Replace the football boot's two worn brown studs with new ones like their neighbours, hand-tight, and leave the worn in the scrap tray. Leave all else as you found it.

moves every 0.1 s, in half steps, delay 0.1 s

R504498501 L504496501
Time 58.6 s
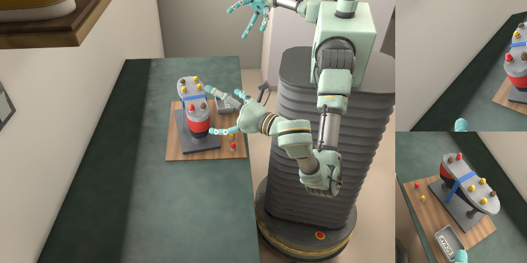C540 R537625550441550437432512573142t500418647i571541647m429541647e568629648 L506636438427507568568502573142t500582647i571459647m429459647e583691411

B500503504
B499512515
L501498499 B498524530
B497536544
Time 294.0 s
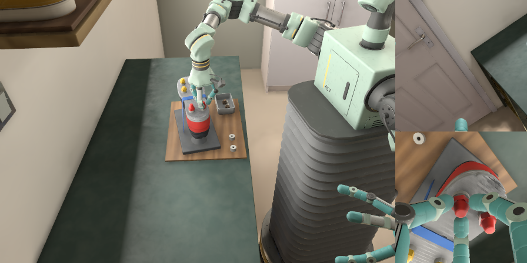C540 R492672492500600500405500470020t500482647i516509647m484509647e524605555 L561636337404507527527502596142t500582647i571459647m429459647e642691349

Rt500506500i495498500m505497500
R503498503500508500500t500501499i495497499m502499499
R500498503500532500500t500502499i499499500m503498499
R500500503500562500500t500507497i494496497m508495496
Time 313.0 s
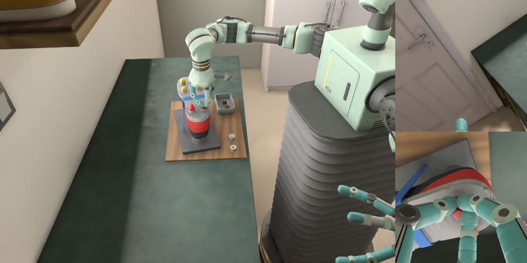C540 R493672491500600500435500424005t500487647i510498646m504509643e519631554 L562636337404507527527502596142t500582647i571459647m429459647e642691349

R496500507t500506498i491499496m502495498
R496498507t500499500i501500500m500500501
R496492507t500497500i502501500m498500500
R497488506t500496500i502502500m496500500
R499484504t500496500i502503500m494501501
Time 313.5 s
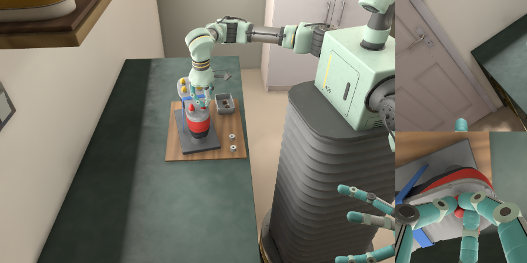C540 R493672492500600500435500424010t500485647i512498647m505511642e519631555 L561636337404507527527502596142t500582647i571459647m429459647e642691349

R500482503t500493500i507508499m486505502
R503484503t500493500i509510499m480507503
Rt500497500i506510500m480501503
Ri502506501m488497503
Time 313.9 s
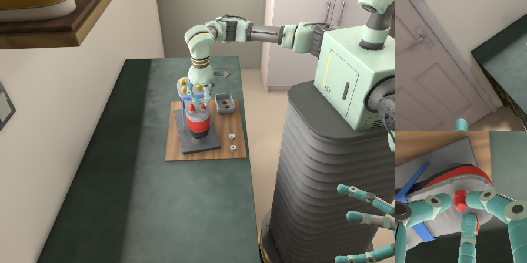C540 R492669492500600500435500424024t500478647i519506646m490515644e519630555 L561636337404507527527502596142t500582647i571459647m429459647e642691349

hold
Ri499501500
Ri499500500
R503498503500498500500
R503498503500488500500i499500500
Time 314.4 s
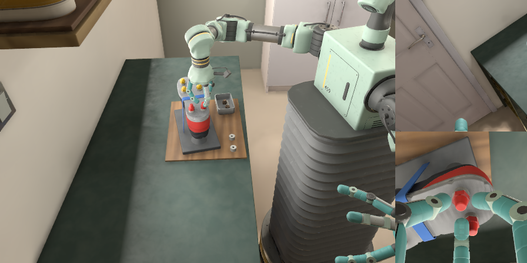C540 R492669492500600500435500424027t500479647i519511647m482511647e519629554 L561636337404507527527502596142t500582647i571459647m429459647e642691349

R501498504500472500500
R500498503500440500500
R500498503500408500500
R501496501499386501500
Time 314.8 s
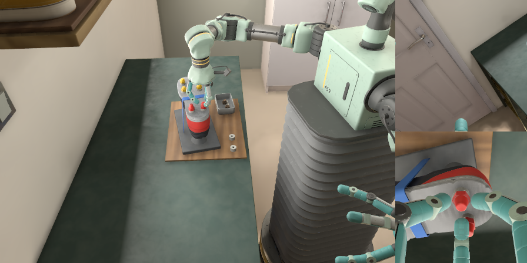C540 R492669492500600500451500413027t500479647i519511647m482511647e519628555 L561636337404507527527502596142t500582647i571459647m429459647e642691349

R503498503500376500500
R503498503500372500500
R501500504500378500500
R500508503500410500500
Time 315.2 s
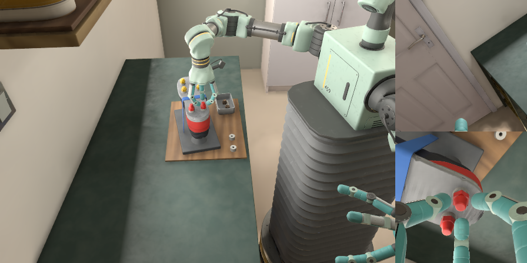C540 R492669492500600500517500402027t500479647i519511647m482511647e520624555 L561636337404507527527502596142t500582647i571459647m429459647e642691349

R503518503
R503524503
R503524503
R500518503
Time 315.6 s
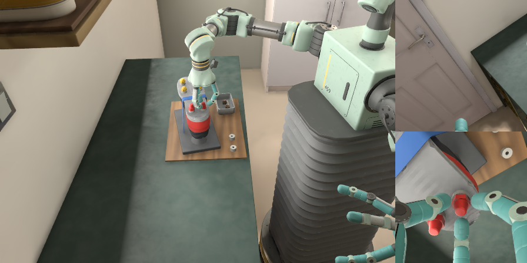C540 R492672492500600500546500411027t500479647i519511647m482511647e520623556 L561636337404507527527502596142t500582647i571459647m429459647e642691349

R501512501
R503506503
hold
hold
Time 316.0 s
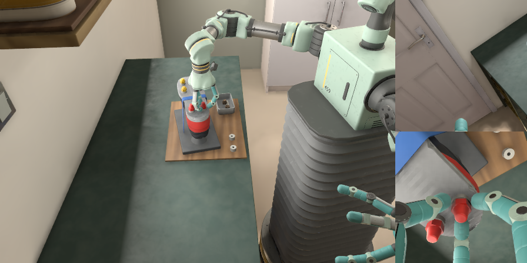C540 R492675492500600500546500411027t500479647i519511647m482511647e520625556 L561636337404507527527502596142t500582647i571459647m429459647e642691349

hold
Rt500505500i495497500m504497500
hold
Rt500505500i495497500m504497500
R501498501499502501500t500501499i498499499m502499499
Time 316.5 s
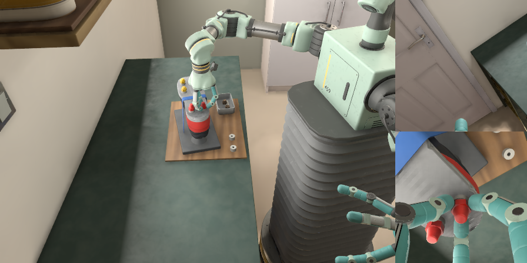C540 R492675492500600500546500411019t500483647i515509647m485509647e520625556 L561636337404507527527502596142t500582647i571459647m429459647e642691349

Rt500508496i490494494m510494494
R501498501500506500500t500515492i481489488m519489488
R501496501500522500500t500520490i476486484m523486485
R501496501500542500500t500518490e496518493
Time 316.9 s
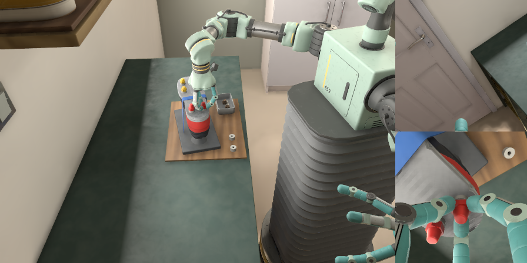C540 R492675492500600500544500410014t500485646i513507646m487508645e520625556 L561636337404507527527502596142t500582647i571459647m429459647e642691349

R503496503500556500500i477488485m521487486
R503496503500560500500
R503496503500544500500t500518490i475490484m518485486
hold
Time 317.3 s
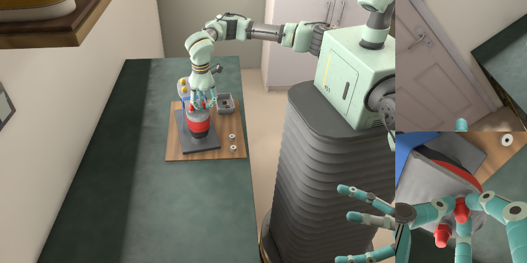C540 R492675492500600500517500401014t500485646i516504646m490510645e520628556 L561636337404507527527502596142t500582647i571459647m429459647e642691349

Ri473493484m515482487
R506496503497504500500
Ri472494484m514481487
hold
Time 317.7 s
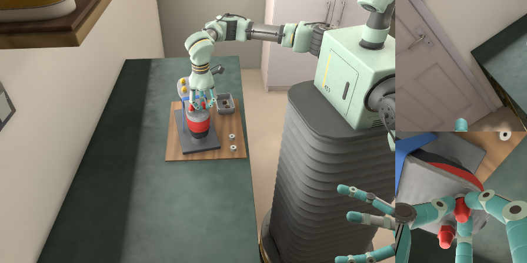C540 R492675492500600500510500401014t500485646i516504646m491511645e520629556 L561636337404507527527502596142t500582647i571459647m429459647e643691349

Ri471495484m514480487
Rt500509495i486496493m508491494
Rt500501500i500499500m501500500
Rt500499500i501501500m499501500
R506496503t500498500i502502500m497501500
Rt500497499i502502499m497501499
Ri502501500
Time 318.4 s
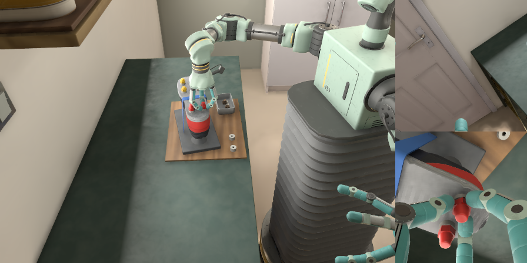C540 R492675492500600499510499400019t500482646i518505646m489513646e520629556 L561636337404507527527502596142t500582647i571459647m429459647e643691349

hold
hold
R500496503i500502500m497499501
Rt500499501i499504501m496498502
R501490501i499504500m496498501
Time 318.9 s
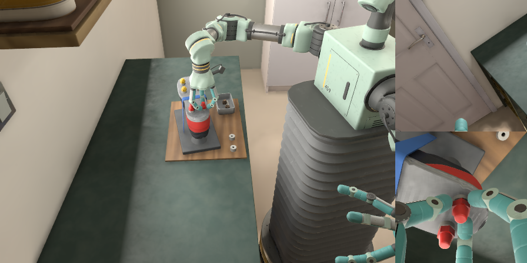C540 R492675492500600499510499400023t500480645i520506646m487513645e520629556 L561636337404507527527502596142t500582647i571459647m429459647e642691349

R503486503t500499501m497499501
R503484503i500502500
R503488503
Rm499500500
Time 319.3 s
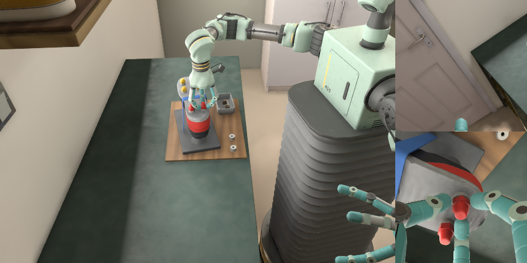C540 R492673492500600499510499400025t500479647i519510646m483511646e520628556 L561636337404507527527502596142t500582647i571459647m429459647e642691349

hold
hold
R500482503t500491500i507504500m492504500
R501466504501500501500i508505500
R502444510500500506500t500492500m493504500
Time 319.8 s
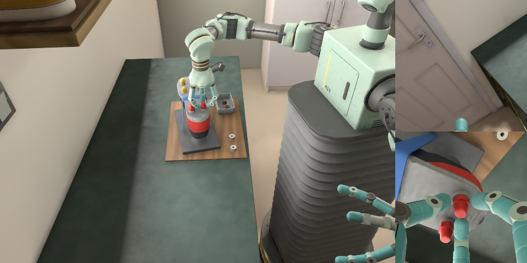C540 R492672492500600499510499400029t500477647i520511647m481511646e520627556 L561636337404507527527502596142t500582647i571459647m429459647e642691349

R503428517500500511500
R505422532497500523500
R505424547496500533500
R505438558495500540500
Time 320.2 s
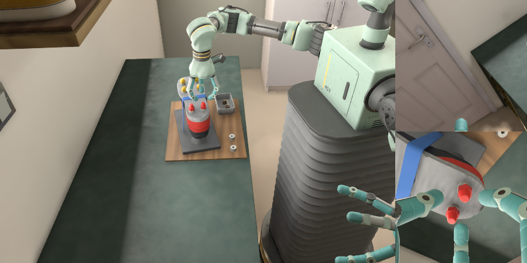C540 R492662494495600500510500400045t500470647i526515647m474515646e521621558 L561636337404507527527502596142t500582647i571459647m429459647e642691349

R505452564493500544500
R505464564495500545500
R505472564495500545500
R505476564495500545500
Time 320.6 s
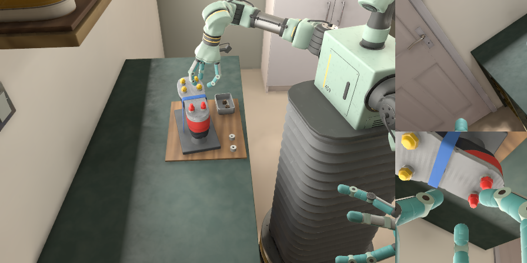C540 R492654503472596497510499400045t500469647i527515647m474515646e528618570 L562636337404507527527502596142t500582647i571459647m429459647e642691349

R505478564495500545500
R505480561495500542500
R503480557495500540500
R503484548495500534500
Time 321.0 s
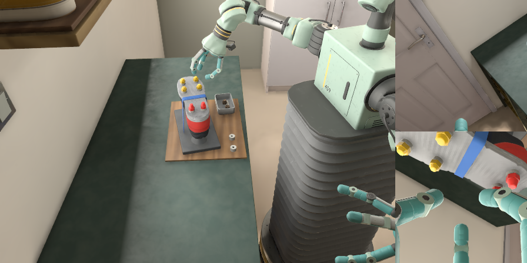C540 R492650513448585494510499401045t500469647i527515647m474515646e536620582 L561636337404507527527502596142t500582647i571459647m429459647e642691349

R503486540496500530500
R503490525
hold
hold
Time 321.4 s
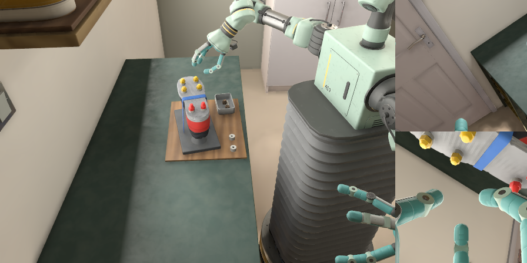C540 R492647520434575492510499401045t500469647i527515647m474515646e543623590 L561636337404507527527502596142t500582647i571459647m429459647e642691349

hold
hold
hold
hold
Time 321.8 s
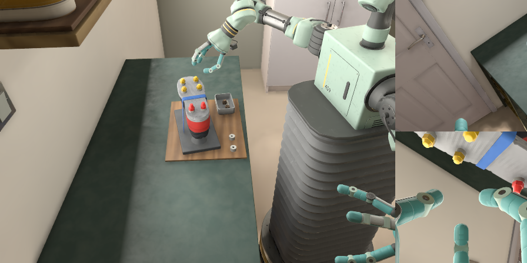C540 R492647520434574492510499401045t500469647i527515647m474515646e544624591 L561636337404507527527502596142t500582647i571459647m429459647e642691349

hold
hold
hold
hold
